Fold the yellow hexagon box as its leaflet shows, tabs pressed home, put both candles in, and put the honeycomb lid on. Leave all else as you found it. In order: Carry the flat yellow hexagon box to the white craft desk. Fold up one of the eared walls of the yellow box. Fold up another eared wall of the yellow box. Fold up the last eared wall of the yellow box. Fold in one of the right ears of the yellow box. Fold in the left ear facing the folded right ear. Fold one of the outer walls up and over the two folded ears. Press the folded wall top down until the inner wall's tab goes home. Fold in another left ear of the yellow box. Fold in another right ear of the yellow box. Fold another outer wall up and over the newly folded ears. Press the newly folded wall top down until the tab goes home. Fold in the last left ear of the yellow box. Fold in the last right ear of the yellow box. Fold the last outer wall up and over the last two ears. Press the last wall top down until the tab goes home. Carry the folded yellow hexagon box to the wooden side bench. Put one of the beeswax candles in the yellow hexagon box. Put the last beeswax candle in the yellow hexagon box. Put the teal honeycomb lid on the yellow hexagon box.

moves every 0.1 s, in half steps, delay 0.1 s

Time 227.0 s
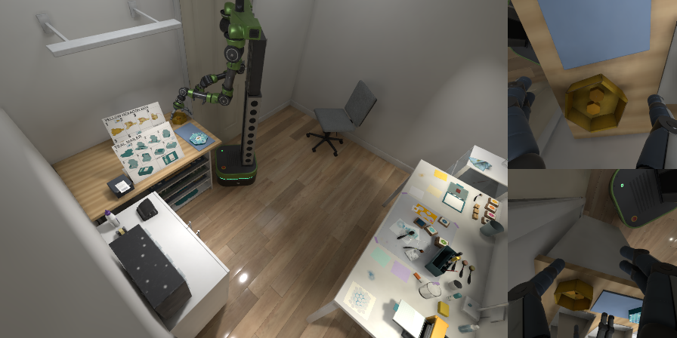C549 R399830733487598488594509468080t500450645i512548647m488548646e486768792 L372833672504600502415504448126t500587638i512413639m488413639e470771666

L613504380498476501500t500500501i500501501m500501501
L613506380497476503500t500497501i500504502m500504502
L613508380496474501500t500502499i500501501m500501501
L610512382496474501500
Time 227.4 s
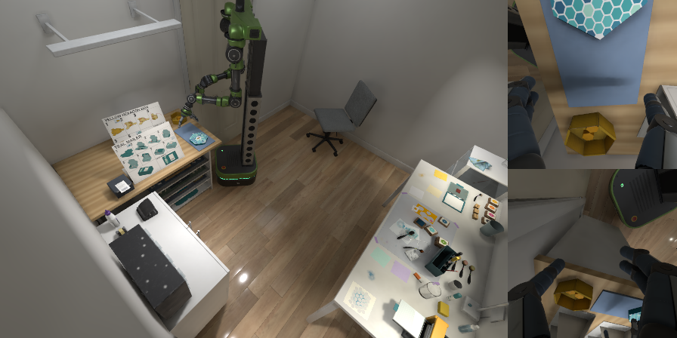C549 R399830733487598488594509468080t500450645i512548647m488548646e486768792 L392834650502600503423503436126t500584640i512416640m488416640e490772664

L600514393496478501500m500499500
L588518409496480501500
L565520434496486501500
L542520456497490500500
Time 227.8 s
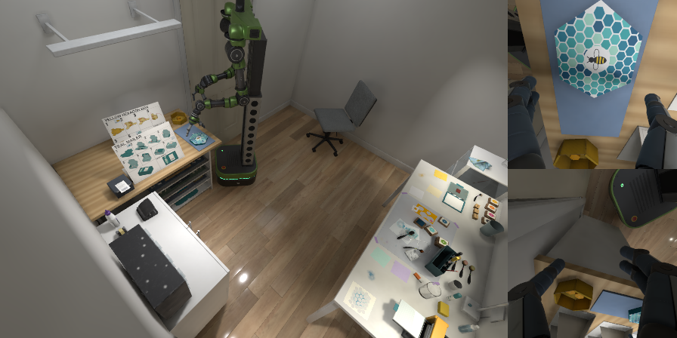C549 R399830733487598488594509468080t500450645i512548647m488548646e486768792 L409836631500600501433501426126t500585639i512416641m488416641e502770670

L519514479
hold
hold
hold
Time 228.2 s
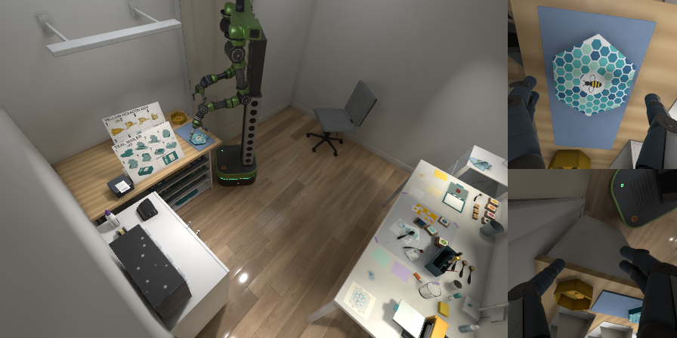C549 R399830733487598488594509468080t500450645i512548647m488548646e486768792 L415839625500600501436501423126t500586639i512416641m488416641e504769673

hold
L503518500498502501500
L503536500498504501500
L500546500
L500544500
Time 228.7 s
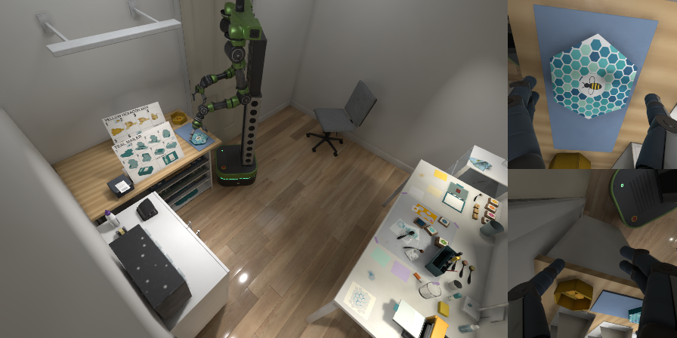C549 R399830733487598488594509468080t500450645i512548647m488548646e486768792 L415842625500600500436500424126t500586639i512416641m488416641e504769673

L500534500
L501524502
L500512500
hold
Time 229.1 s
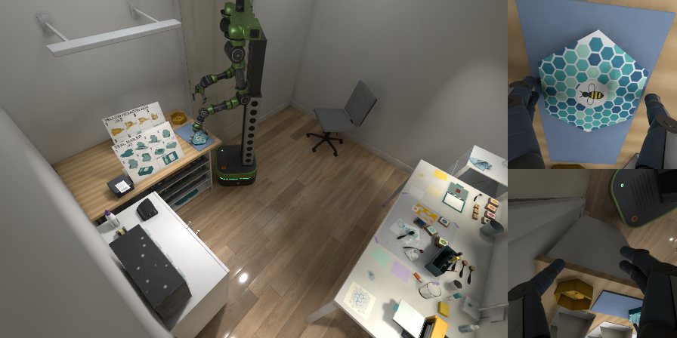C549 R399830733487598488594509468080t500450645i512548647m488548646e486768792 L415848625500600500435500424126t500586639i512416641m488416641e502770672

hold
L503500500
hold
Lt500495503i500504503m500505503
Lt500487506i500512506m500513506
Li500513505m500513505
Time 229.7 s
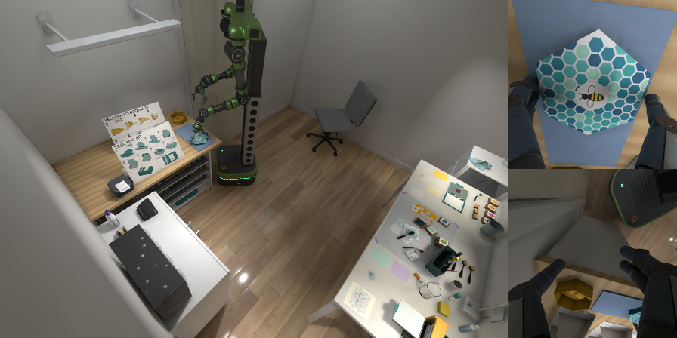C549 R399830733487598488594509468080t500450645i512548647m488548646e486768792 L415849625500600500435500424126t500585640i512417641m488417641e502770672

Lt500490503i500512503m500511503
Lt500502500i500499500m500498500
Lt500501500i500498500m500497500
Lt500500501
Lt500490504i500510503m500510503
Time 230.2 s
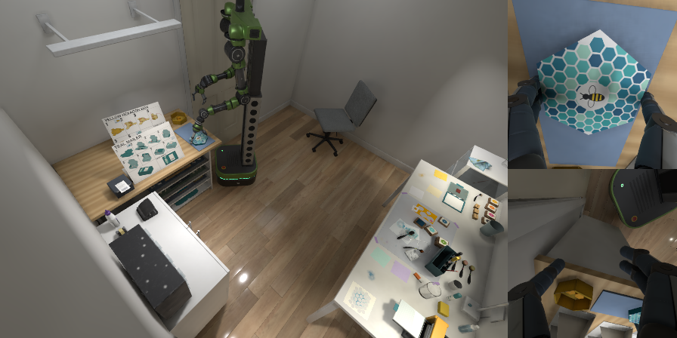C549 R399830733487598488594509468080t500450645i512548647m488548646e486768792 L415849625500600500435500424126t500579643i512423645m488422645e502770672

Lm500510503
hold
Lm500506502
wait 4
L500494500
L500488500
L500478500
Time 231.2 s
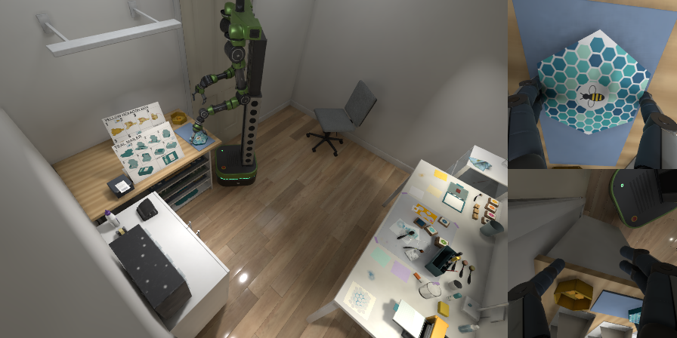C549 R399830733487598488594509468080t500450645i512548647m488548646e486768792 L415849625500600499435500424126t500577644i512426645m488426645e502770672

L501472502
L501478502
hold
hold
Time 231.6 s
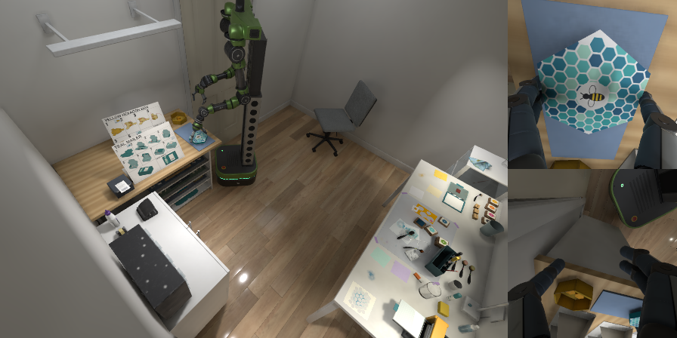C549 R399830733487598488594509468080t500450645i512548647m488548646e486768792 L414845625500600500435500424126t500577644i512426645m488426645e503769673

hold
L500486500
L498474504
L484460521501504502500
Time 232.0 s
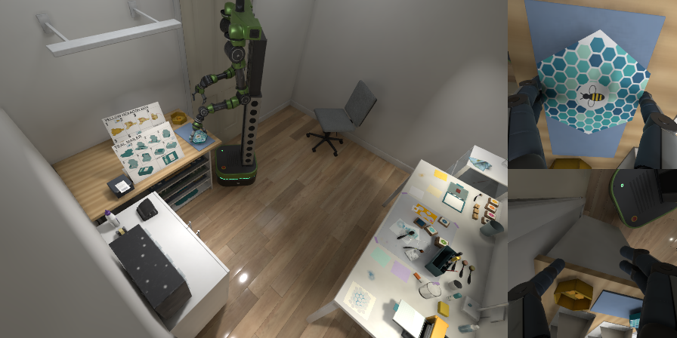C549 R399830733487598488594509468080t500450645i512548647m488548646e486768792 L414843625500600500435500424126t500577644i512426645m488426645e503769673

L466456543503508503500
L439458571504514505500
L419464593504518505500
L404470609504520505500
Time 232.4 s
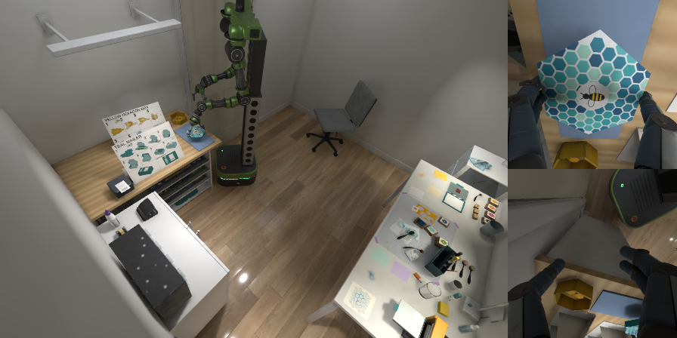C549 R399830733487598488594509468080t500450645i512548647m488548646e486768792 L407836634498600501431499428126t500577644i512426645m488426645e503769670

L397478617507522505500
L394482620508522506500
L397486620508522506500
L402488616507522505500
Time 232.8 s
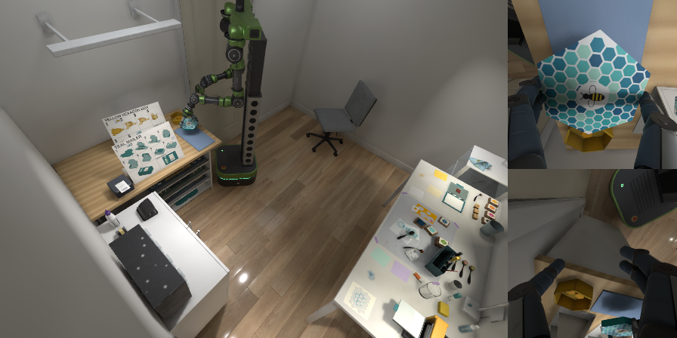C549 R399830733487598488594509468080t500450645i512548647m488548646e486768792 L389832654496600504422499438126t500577644i512426645m488426645e493771664

L405490610507520505500
L413492601508518503500
L421494592508516503500
L436496576505514503500
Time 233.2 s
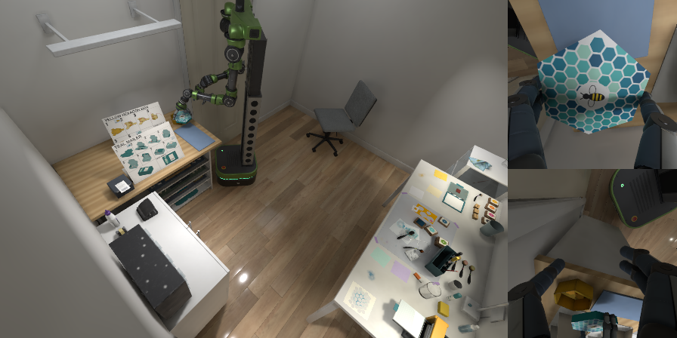C549 R399830733487598488594509468080t500450645i512548647m488548646e486768792 L372831674494599508415500447126t500577644i512426645m488426645e477772665

L447496561505512503500
L459496548504510502500
L469496537504508502500
L481498524
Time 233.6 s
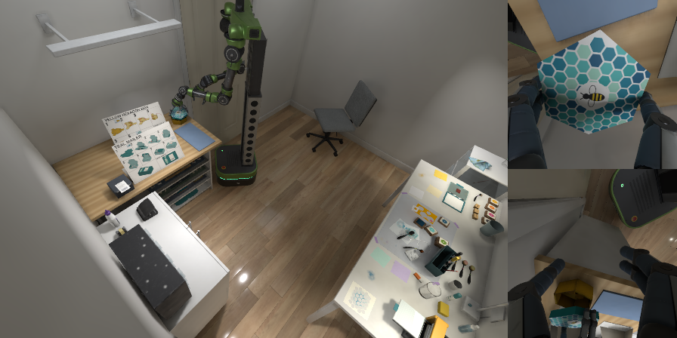C549 R399830733487598488594509468080t500450645i512548647m488548646e486768792 L362831684494599511411500454126t500577644i512426645m488426645e466770667

hold
hold
hold
hold
hold
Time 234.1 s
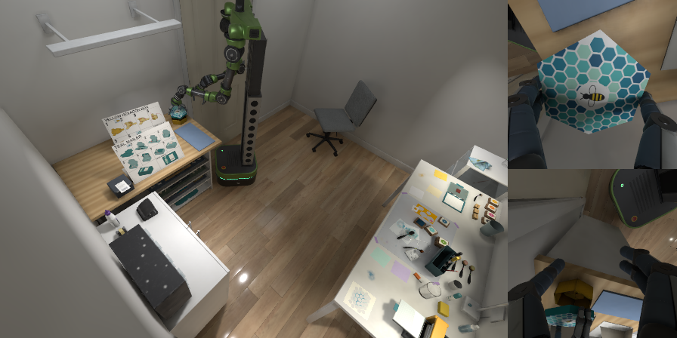C549 R399830733487598488594509468080t500450645i512548647m488548646e486768792 L360831687494599512411500455126t500577644i512426645m488426645e463770668

hold
hold
L503498497
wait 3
L502510499501500502500
L503522497503500503500
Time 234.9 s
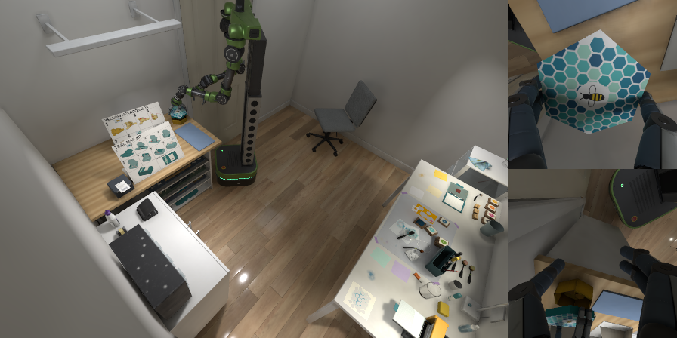C549 R399830733487598488594509468080t500450645i512548647m488548646e486768792 L360831686494599512411500455126t500577644i512426645m488426645e464770668

L503530497
L504532499
L503530500
L503528500
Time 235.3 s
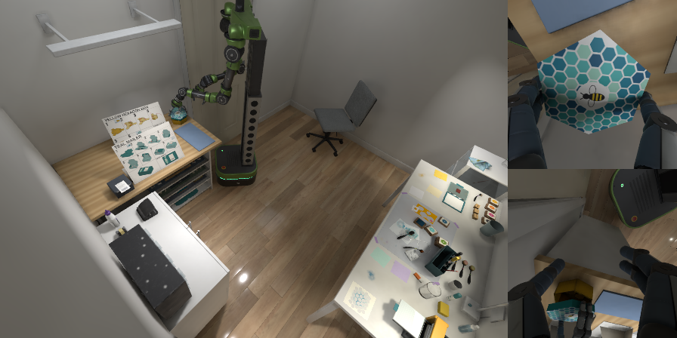C549 R399830733487598488594509468080t500450645i512548647m488548646e486768792 L360835686493599513411499455126t500577644i512426645m488426645e464770668

L500516503
L498508507t500494502m500506502
L497500508498500501500
L497500508497500500500
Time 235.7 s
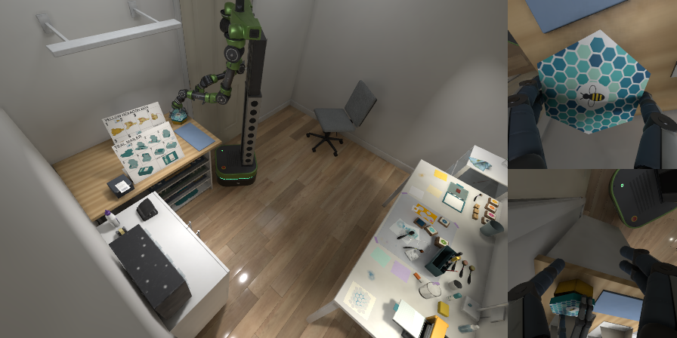C549 R399830733487598488594509468080t500450645i512548647m488548646e486768792 L360839687493599513411499455126t500577644i512426645m488426646e463770668

L498502507493500498500
L500504506492500497500
L501506504490500495500
L501506502489500493500
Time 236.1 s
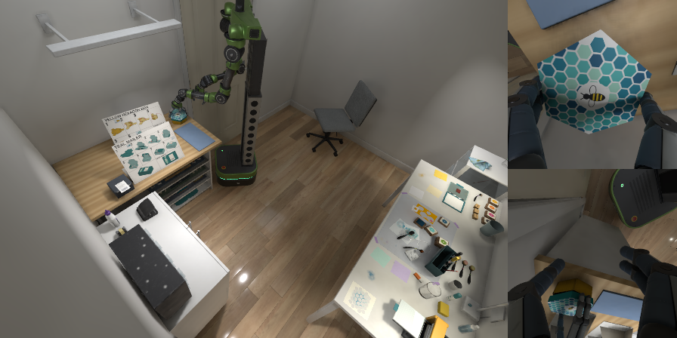C549 R399830733487598488594509468080t500450645i512548647m488548646e486768792 L359840688493599510411499455126t500578643i512427645m488426646e461769669

L500506500488500495500
L502508499488500495500
L503510500
L503510500495500497500
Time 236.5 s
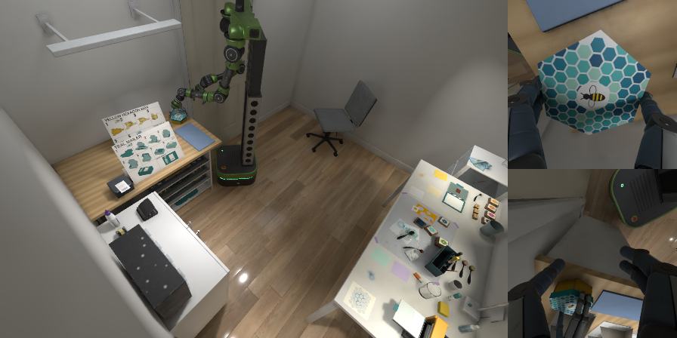C549 R399830733487598488594509468080t500450645i512548647m488548646e486768792 L359841688497600503411499455126t500578643i512427645m488426646e458768671

L502510499
L502508499
hold
hold
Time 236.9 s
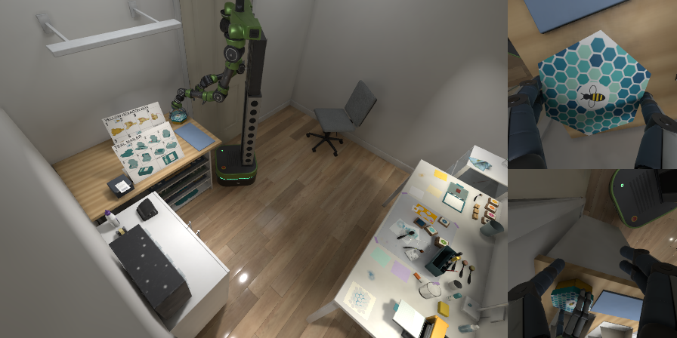C549 R399830733487598488594509468080t500450645i512548647m488548646e486768792 L359843688499600501411499455126t500578643i512427645m488426646e457768672

hold
Lt500494502i500505501m500504501
Lt500498501i500502501m500501501
L503496497t500501500i500499500m500499500
L503492497t500502500i500498500m500498500
L503486500t500503499i500497500m500497499
L503476500t500504498i500496499m500496498
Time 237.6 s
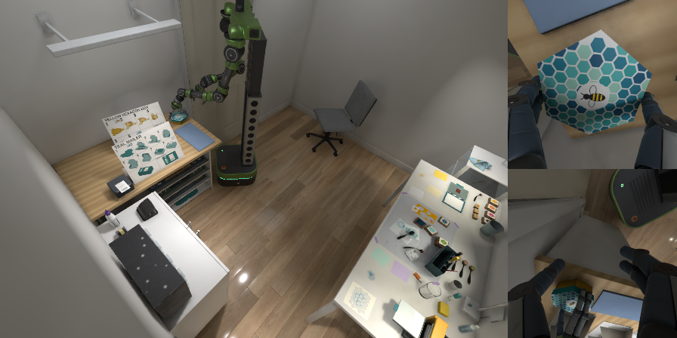C549 R399830733487598488594509468080t500450645i512548647m488548646e486768792 L359843688499600501411499455126t500580643i512425645m488424645e457768671

L503464500t500507495i500491495m500491495
L502456499t500505497m500493496
L502466499t500502498i500495496
Li500499499
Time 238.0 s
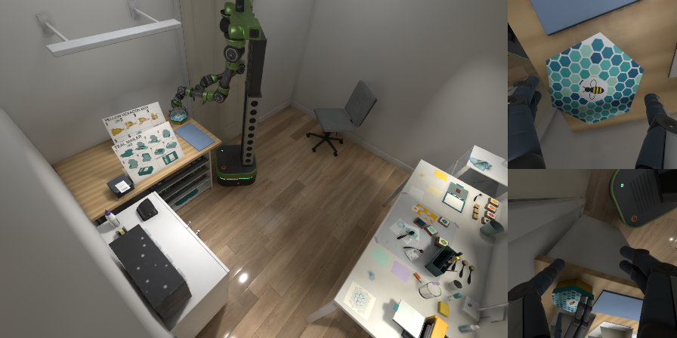C549 R399830733487598488594509468080t500450645i512548647m488548646e486768792 L360838688498600501411499455126t500586639i512417642m488417642e458768671

Lt500499501
hold
hold
L519494510503500495500
L538490520507500489500
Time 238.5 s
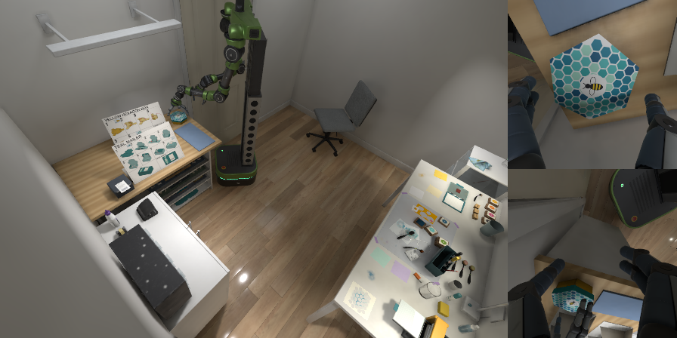C549 R399830733487598488594509468080t500450645i512548647m488548646e486768792 L360836688499600501411499455126t500585640i512416641m488416641e458768671

L559484531508500482500
L571482537509500479500
L575480538510500478500
L571484537511500480500
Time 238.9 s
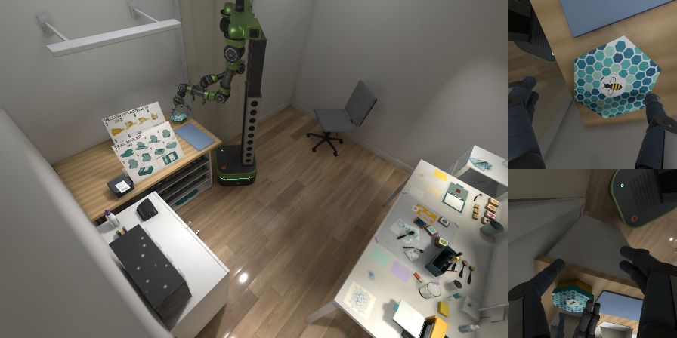C549 R399830733487598488594509468080t500450645i512548647m488548646e486768792 L368833692507600505411509455126t500585640i512416641m488416641e462769671

L549498524508500485500
L523514512
L508524503
L503524500
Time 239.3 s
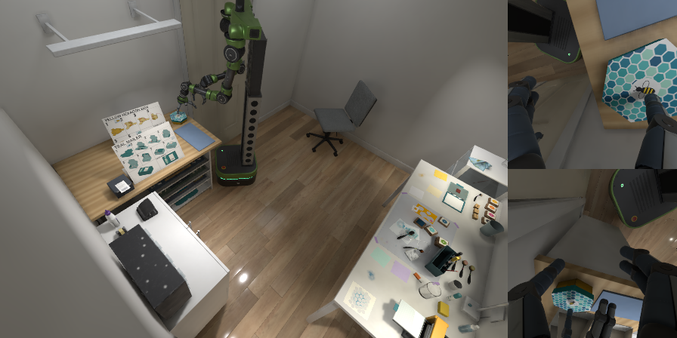C549 R399830733487598488594509468080t500450645i512548647m488548646e486768792 L378833697517598510412519456126t500585640i512416641m488416641e465770670

L502520499
L502518499
L502514499
L503512500
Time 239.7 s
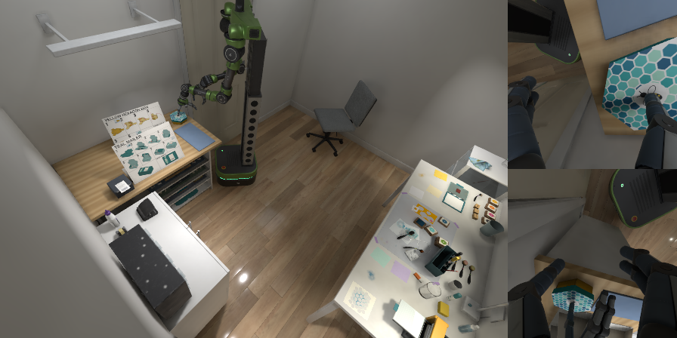C549 R399830733487598488594509468080t500450645i512548647m488548646e486768792 L378837697517598510412520456126t500585640i512416641m488416641e465770670

hold
hold
Lt500499500
hold
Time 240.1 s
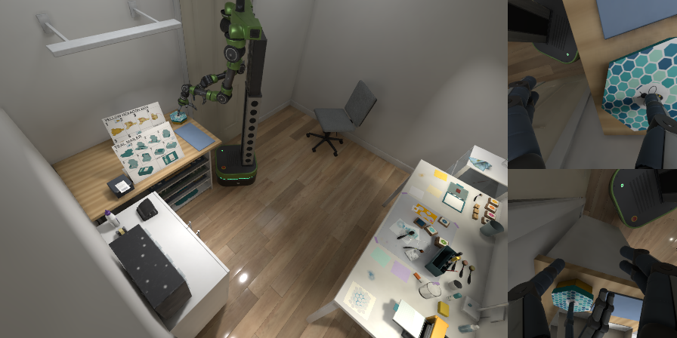C549 R399830733487598488594509468080t500450645i512548647m488548646e486768792 L378837698515598510412518456126t500586639i512416641m488416641e465770671

hold
L503480497t500499500
L502452496
L498426486502500496500
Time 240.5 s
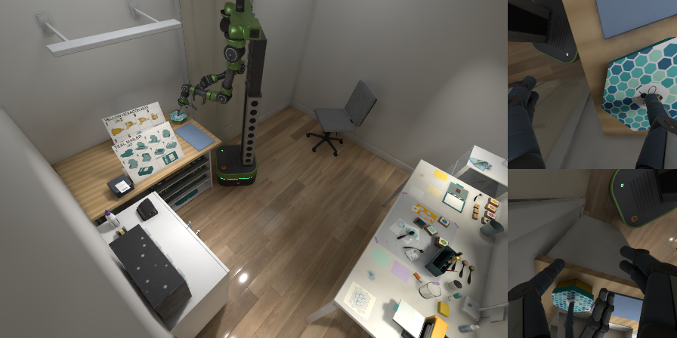C549 R399830733487598488594509468080t500450645i512548647m488548646e486768792 L378837698515598509412518455126t500585639i512416641m488416641e465770670

L495416473500496497500
L489418444502492499500
L482426418500488500500
L478442400500486500500
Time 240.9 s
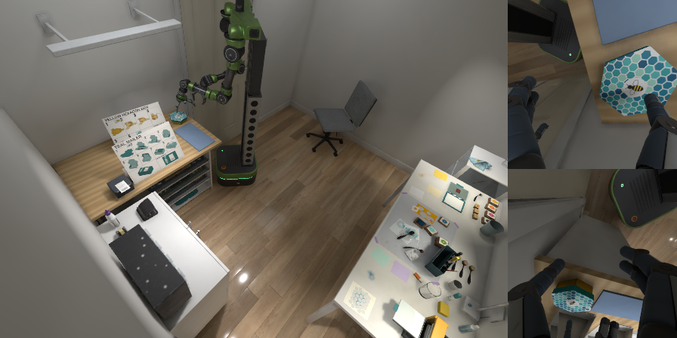C549 R399830733487598488594509468080t500450645i512548647m488548646e486768792 L376824693517598511413520454126t500584639i512416641m488416641e465770670

L475458397499486498500
L477476406499488498500
L482486423500492500500
L489494454
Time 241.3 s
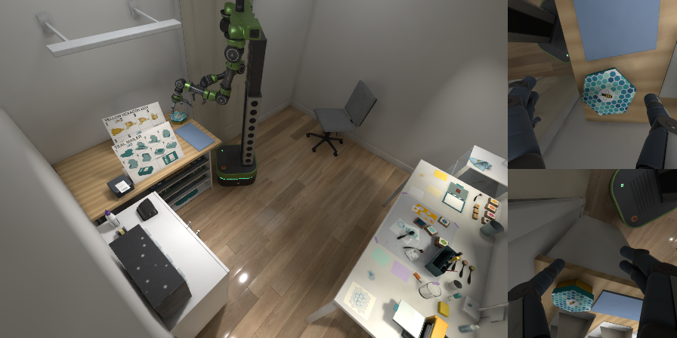C549 R399830733487598488594509468080t500450645i512548647m488548646e486768792 L372815675516598512418520447126t500585639i512416641m488416641e462770667

L497496479
hold
hold
hold
